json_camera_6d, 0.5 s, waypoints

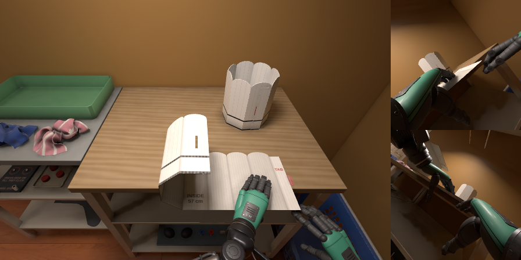R 305 291 556, -39 -4 92, -29 -95 -16, 96, tips 15 -12 123, 21 105 124, 4 106 126, -13 107 122, -28 105 102. L 194 213 583, 34 15 93, -37 93 -2, 96, tips 15 12 123, 21 -107 123, 4 -108 125, -13 -107 121, -28 -104 102. Base. Head 0 36. Camera 1318, 0 -74 -67
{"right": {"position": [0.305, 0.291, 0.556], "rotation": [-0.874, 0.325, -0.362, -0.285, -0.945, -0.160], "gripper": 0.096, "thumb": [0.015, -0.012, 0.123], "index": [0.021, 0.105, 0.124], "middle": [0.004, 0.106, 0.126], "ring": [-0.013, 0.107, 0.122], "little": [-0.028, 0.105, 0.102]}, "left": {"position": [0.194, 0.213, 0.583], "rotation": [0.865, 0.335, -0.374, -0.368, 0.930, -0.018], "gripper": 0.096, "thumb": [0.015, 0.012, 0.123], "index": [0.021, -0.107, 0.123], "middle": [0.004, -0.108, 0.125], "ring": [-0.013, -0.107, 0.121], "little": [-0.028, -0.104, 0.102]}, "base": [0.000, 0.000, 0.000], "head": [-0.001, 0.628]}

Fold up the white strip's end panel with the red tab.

{"right": {"position": [0.303, 0.251, 0.539], "rotation": [-0.873, 0.325, -0.362, -0.286, -0.945, -0.160], "gripper": 0.096, "thumb": [0.015, -0.012, 0.123], "index": [0.021, 0.105, 0.124], "middle": [0.004, 0.106, 0.126], "ring": [-0.013, 0.107, 0.122], "little": [-0.028, 0.105, 0.102]}, "left": {"position": [0.193, 0.216, 0.586], "rotation": [0.865, 0.336, -0.373, -0.373, 0.927, -0.032], "gripper": 0.089, "thumb": [0.015, 0.013, 0.123], "index": [0.021, -0.101, 0.125], "middle": [0.004, -0.101, 0.126], "ring": [-0.013, -0.107, 0.122], "little": [-0.028, -0.104, 0.102]}, "base": [0.000, 0.000, 0.000], "head": [-0.001, 0.628]}
